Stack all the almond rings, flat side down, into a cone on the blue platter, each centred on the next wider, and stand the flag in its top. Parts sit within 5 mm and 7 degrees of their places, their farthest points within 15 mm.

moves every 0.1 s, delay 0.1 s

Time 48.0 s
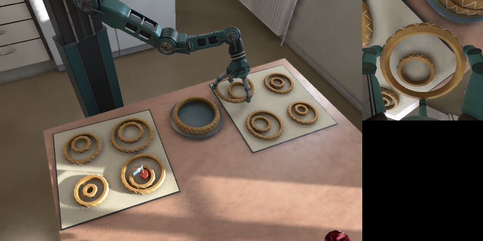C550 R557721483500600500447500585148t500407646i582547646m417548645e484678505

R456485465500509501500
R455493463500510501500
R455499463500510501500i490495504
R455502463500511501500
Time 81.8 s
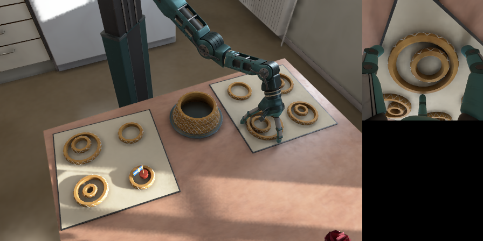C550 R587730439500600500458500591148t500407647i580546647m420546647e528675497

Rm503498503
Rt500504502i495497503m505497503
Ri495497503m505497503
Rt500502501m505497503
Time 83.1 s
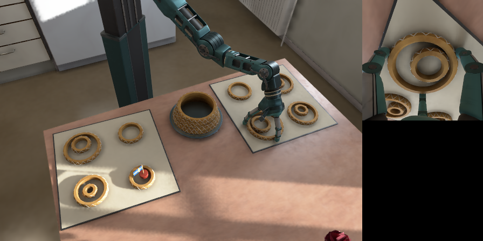C550 R587730439500600500458500591147t500418653i571541652m429541652e528675497

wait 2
R500498500i486491504m514491505
R500491500i486491504m514490505e500491500
R500482500i486491504m514490505e500482500
R500475500i487491504m514490504e500477500
R500473501i487491504m514490504e501477500
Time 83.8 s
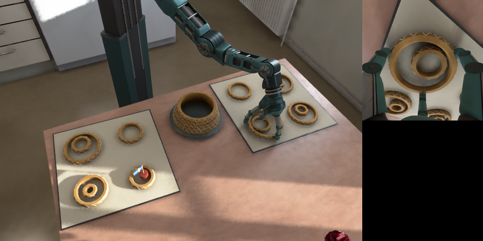C550 R587726439500600500458500591146t500419653i570540653m429541653e528672497

R500474500i487491504m514490504e501478500
R500478500i487491504m514490504e500479500
R500485500i487491504m514489504e500479500
R500493500i487491504m513489504e500487500
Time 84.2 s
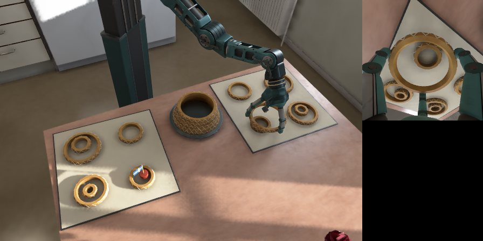C550 R587715439500600500458500591146t500419653i570540653m429541653e529663497

Ri487491504m513489504
Ri487491504m513489504
Ri487491504m513489504
Ri487490504m513489504
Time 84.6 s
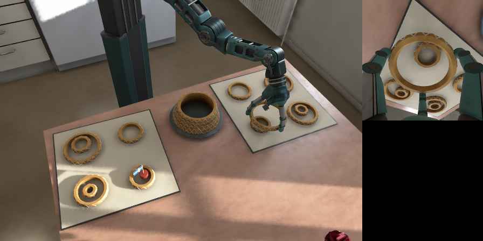C550 R587714439500600500458500591146t500419653i570540653m429541653e528659497

R499499500i487490503m513488504
R497499501i487490503m513488504
R492498501500501500500i488490503m512488504
R482494502500502500500i488490504m512488504
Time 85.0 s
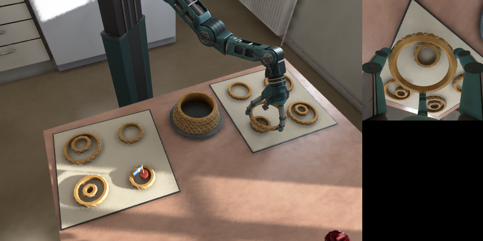C550 R586714439500600500458500591146t500419653i569540653m429541653e528660498

R471490504500504501500i488490504m512488504
R460486506500505501500i488490504m512488504
R452483507500506500500i488490504m512488504
R448482508500507500500t499509503i488490504m512488504
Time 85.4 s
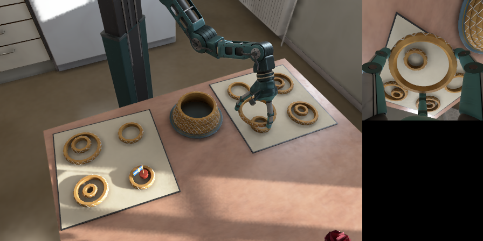C550 R572709441500600500464500593146t500419653i570540653m429541653e521670500

R447484508501508501500t499509503i488490504m512487504
R447488508501509501500i488490503m512487504
R447492507501509501500t499509502i488490503m512487504
R446495507500510501500t499509502i489490503m512487504
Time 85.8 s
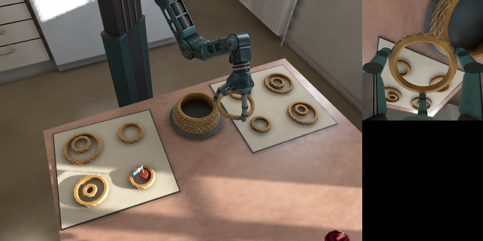C550 R550703444501600500475501597146t500419654i570540653m429541653e510681503

R445497508500510501500t499509502i489490503m512487504
R446499508501511501500i489490504m512487504
R449501507501511500500t499510503i489490504m512487504
R458501506501509500500t499510503i489490504m512487504
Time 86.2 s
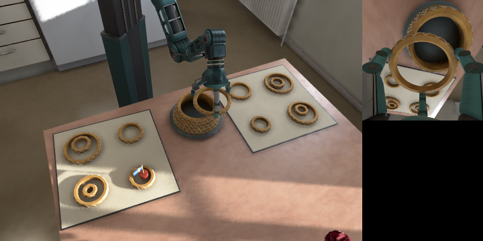C550 R527702447500600500490501600146t500419653i570540653m429541653e499688506

R468501504500507501500t499510502i489490503m512487504
R481501502500505501500t499510502i489490503m512487504
R491501501t499509502i489490503m512486504
R497500500t499509502i489490503m512486504
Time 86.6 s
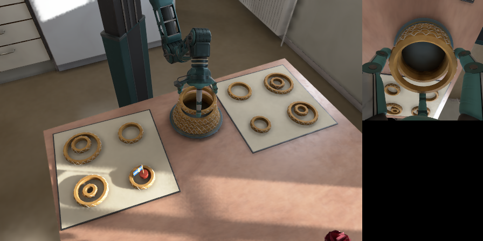C550 R515703449501600500500500600146t500419653i570540653m429541653e492691508

Rt499509502i489490503m512486504
Rt499509502i489490503m512486504
R500499500t499510503i489490504m512486504
Rt499510503i489490504m512486504
Rt499510503i489490504m512486504
R501505501t499510502i489490503m512486504
R502512501t499510502i489490503m512486504
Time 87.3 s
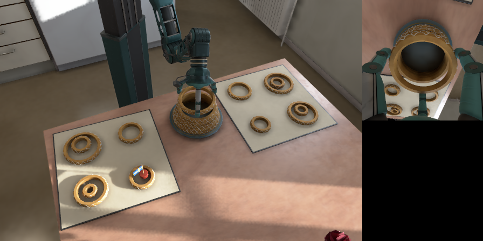C550 R515703449500600500500500600146t500419654i570540653m429541653e492691508

R501516501t499509502i489490503m512486504
R500514501t499509502i489490503m513486504
R500509500t499509502i490490503m513486504
R500504500t499509502i490490503m512486504
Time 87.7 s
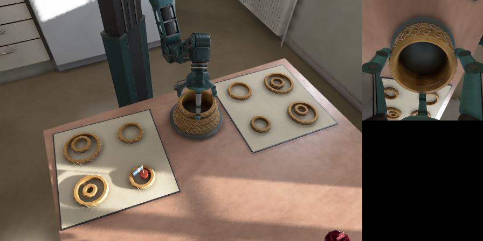C550 R515708449500600500500500600146t500420653i570540653m429541653e490693511

Rt499510502i490490503m512486504
Rt499510503i490490504m512486505
Rt499509502i490491503m513488504
Rt499504501i495496502m506494502
Rt500499500i500500499m501500500
Rt500499500i501500500m499500500
Rt500498500i501501500m499501500
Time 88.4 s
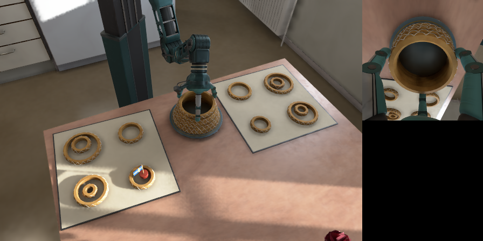C550 R515709449500600500500500600148t500418653i571541652m428542652e490694511

Rt500498500i502501501m498501500
Rt500497499i502501500m498501499
Rt500496498i504502498m497502498
hold
hold
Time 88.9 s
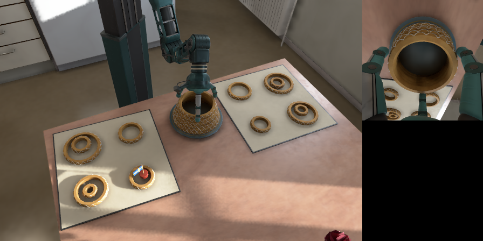C550 R515709449500600500500500600148t500414652i575543651m425544651e490694511

Rt500499499
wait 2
R500498500
R500494500
R497487499500501500500
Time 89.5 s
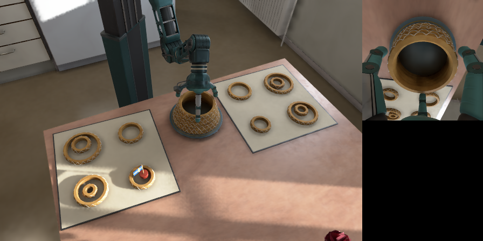C550 R515709449500600500500500600148t500412650i576544650m423544650e490693511

R492480497500502500500
R479480493500506500500
R463485487500510500500
R451492483500513500500
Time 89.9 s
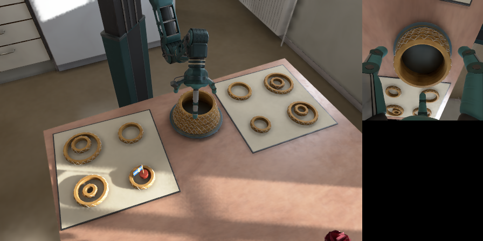C550 R511702448500600500504500600148t500412650i576544650m423544650e491691507

R446496481500515501500
R446500481500515501500
R446502481500515500500
R447505481500514500500
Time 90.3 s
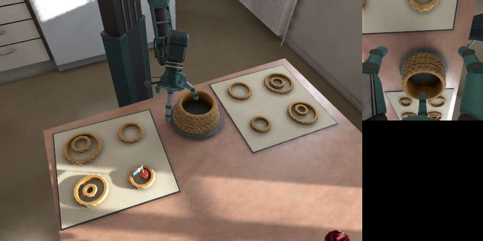C550 R489700440500600500524500597148t500412650i576544650m423544650e482690501

R447507481500513501500
R447509481500513501500
R447511481500513501500
R447512481499512501500
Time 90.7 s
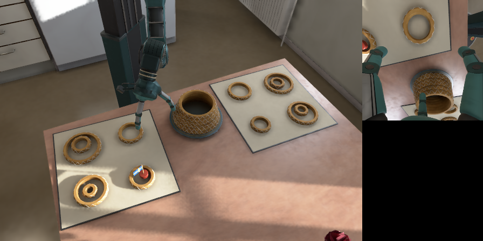C550 R467703431500600501543499590148t500412650i576544650m423544650e473688497

R447513482499511500500
R448513482499511500500
R448514482499510501500
R448514481499509501500
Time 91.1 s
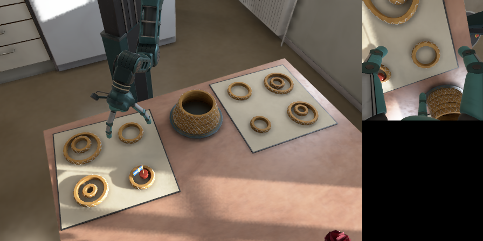C550 R444708423501600500558499581148t500412650i576544650m423544650e463685493

R448514481499509501500
R448514481500509501500
R448514481500508501500
R453513483499507500500
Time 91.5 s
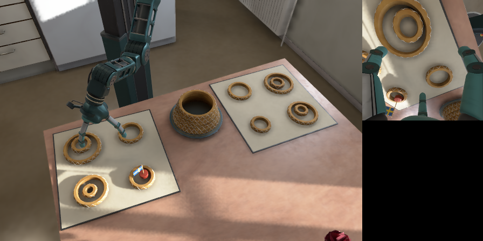C550 R422715415500600501569499573148t500412650i576544650m423544650e453677487

R459511485499505500500
R471507489499503501500
R485504493499502501500
R495502497
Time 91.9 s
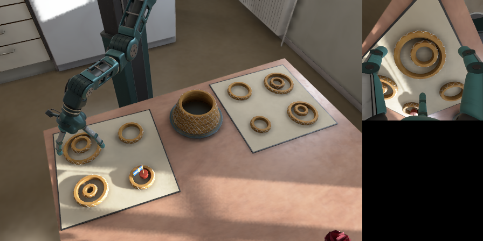C550 R404719409501600501574499567148t500412650i576544650m423544650e443666481

hold
hold
hold
R501506500
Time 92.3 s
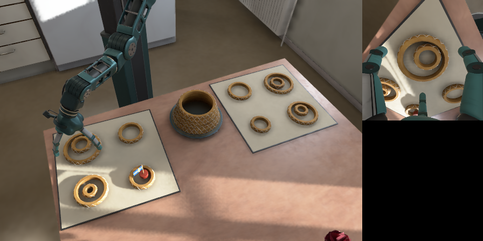C550 R403720408500600500575500566148t500412650i576544650m423544650e442665480

R502512500
R502518500
R502521500
R501517500
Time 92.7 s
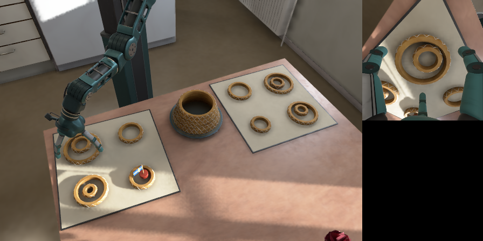C550 R403724408500600500575500566148t500412650i576544650m423544650e443665480

R500510500
R500504500
hold
hold
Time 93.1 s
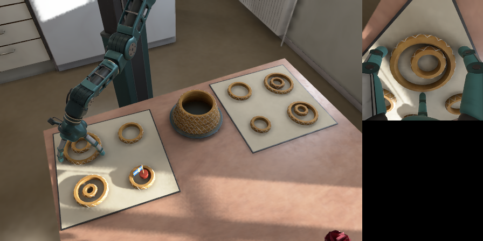C550 R403730408500600500575500566148t500412650i576544650m423544650e443665480

Rt500505502i499499501m502499501
Rt500507502i497498502m504498502
hold
Rt500502501i496498502m503498502
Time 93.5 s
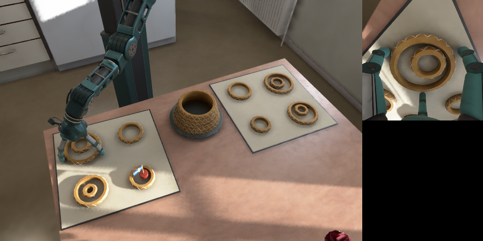C550 R403730408500600500575500566148t500417652i575543651m425543651e443665480

Ri497498501m503499501
Ri496498501m506497501
Rt500504500i495497500
Rm504498500
Rt500504500i496498500m504498500
Rt500501501i496498502m504498502
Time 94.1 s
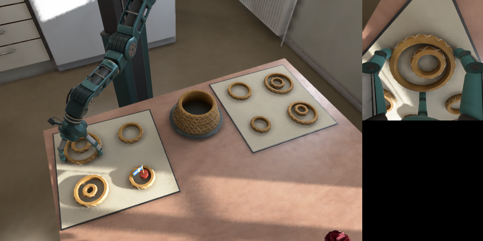C550 R403730408500600500575500566142t500420652i569540652m432539652e443665480

Rt500505502i490495503m509495503
Rt500510503i485491504m515492504
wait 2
R500497500
R501492501
R507484503
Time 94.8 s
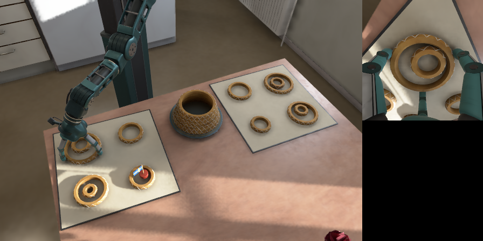C550 R403729408500600500575500566138t500422653i567539653m433539653e443665480

R516477506500498500500
R530475510500496500500
R542477515500494500500
R550480518500493500500
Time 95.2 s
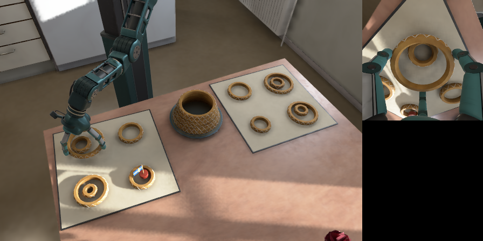C550 R410721410500600500573500568138t500422654i566538653m433539653e447672484

R552482519501493500500
R552483519501492500500
R552483518501491500500
R552484518501491499500
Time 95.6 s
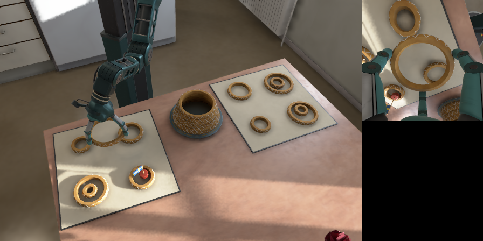C550 R431713418499600499565501576138t500422654i566538653m433539653e458682491

R552484519501490499500
R553484519501490499500
R553484518501489500500
R553486518501488500500
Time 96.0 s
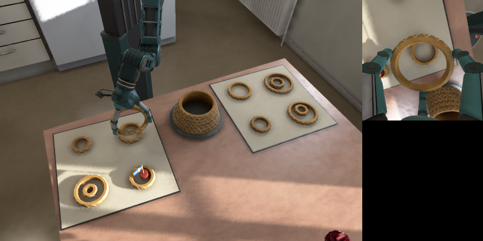C550 R453706427500600499554501584138t500422654i566538653m433539653e467687495

R553488518501488499500
R554490519500488499500
R554492519500487500500
R555495519501486500500
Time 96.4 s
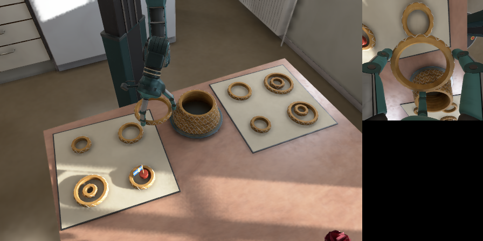C550 R476701435500600499538501592138t500422654i566538653m433539653e477689499

R555496519501485499500
R554498519500486499500
R552499519500486500500i487494503m514491503
R545500516501488500500
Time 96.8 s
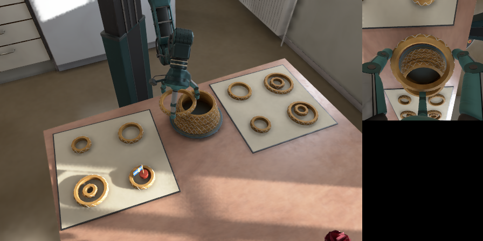C550 R499699443499600499518501598138t500422654i566538653m433539653e487690503

R536500513501490499500
R522500508500494499500
R511500503500497499500t499508502i487494503m513491503
Rt499508502i487494503m513491503
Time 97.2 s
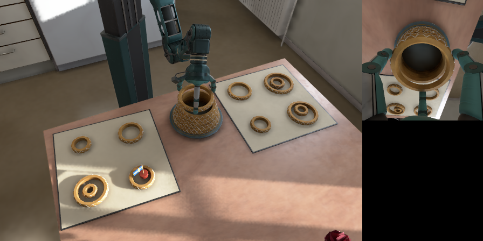C550 R514699449499600500503500600137t500422654i566538653m433538653e493690506

R500500500t499508502i487494503m513491503
Rt499508502i487494503m513491503
Rt499508502i487494503m513491503
R500501500t499508502i487494503m513491503
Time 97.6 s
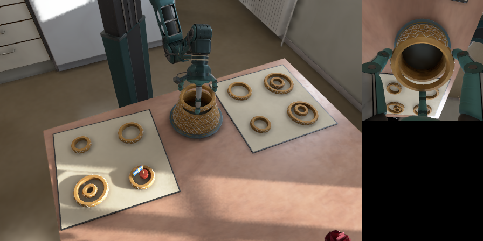C550 R515699449500600500503500600137t500422654i566538653m433538653e494690506

R500507500t499508502i487494503m513491503
R500514500t499508502i487494503m513490503
R499516500t499508502i487494503m513490503
R499513500t499508502i487494503m513490503
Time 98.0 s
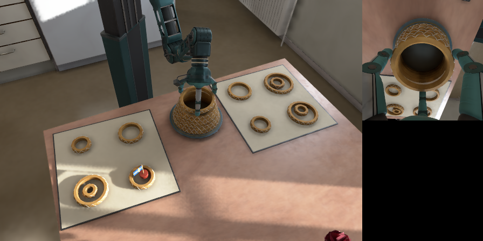C550 R515703449500600500503500600137t500422654i566538654m433538653e493691508

R500506500t499508502i487494503m513490503
Rt499508502i487494503m513490503
Rt499508502i487495503m513490503
R500501500t499508502i487495503m513490503
Rt499506501i490496502m510493502
Rt500502501i497499501m503498501
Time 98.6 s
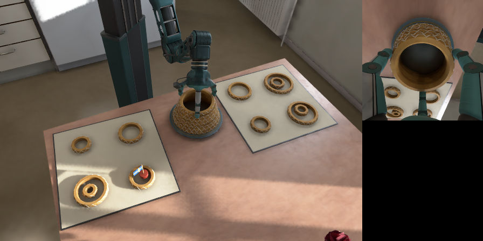C550 R515706449500600500503500600138t500422654i566538654m433539653e492692510

Rt500499500i501500500m499500500
Rt500499500i501501500m499501500
Rt500498500i501501500m498501500
Rt500498500i502501500
Rt500497500m498501500
Rt500498500
Ri501501500m498501500
Ri502501500
Rt500499499m499501500
R500497500
R500494500i501500499
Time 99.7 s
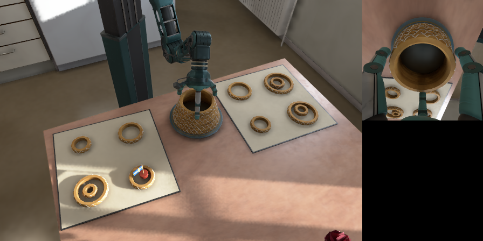C550 R515706449500600500503500600148t500417653i572542653m428542653e491692510

R500486499m499500500
R498478497
R491476488500501500500
R483480480500502500500
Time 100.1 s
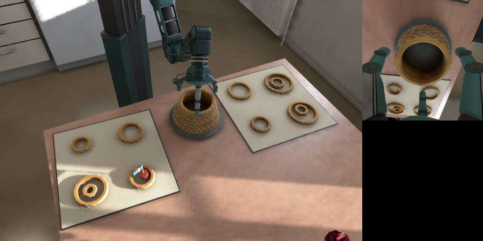C550 R515699448500600500503500600148t500416653i572542652m427542653e493690506

R481486477500503500500
R483491480
R490496487500501500500
R496500494
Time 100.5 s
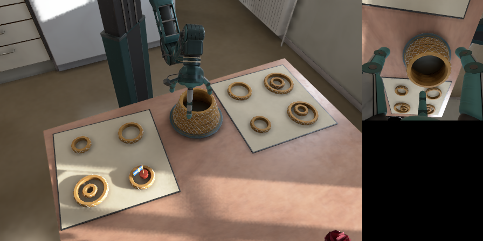C550 R507693439500600500506500600148t500416653i573542652m427542653e492685498

R499501498
hold
hold
B499500502
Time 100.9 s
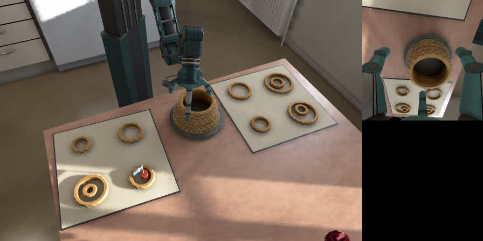C550 R507694438500600500506500600148t500416653i573542652m427542653e491685497

B498500509
B496500521
B494500532
B491500543
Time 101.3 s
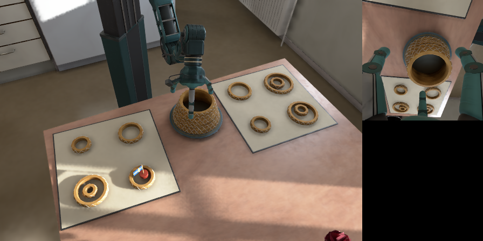C550 R510694441500600500502500600148t500416653i573542652m427542653e492685498

B490500551
R500500501 B488499560
R501500501 B487499567
B485499572
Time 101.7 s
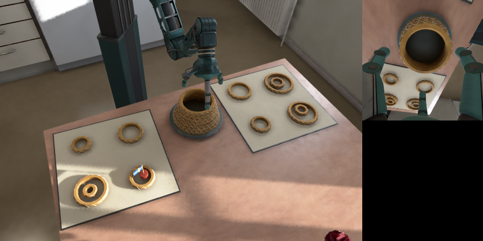C550 R523694453500600500486500599148t500416653i573542652m427542653e496685506

B484499576
B484499579
B484499582
B484499581
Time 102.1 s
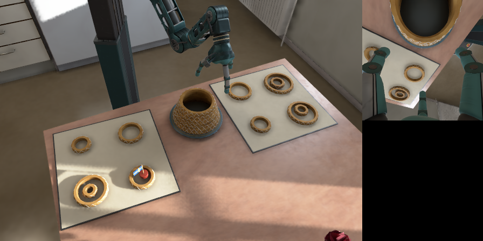C550 R538694474500600500464500593148t500416653i573542652m427542653e499685519

R500500500 B484499580
B484499577
B485499573
B487499566
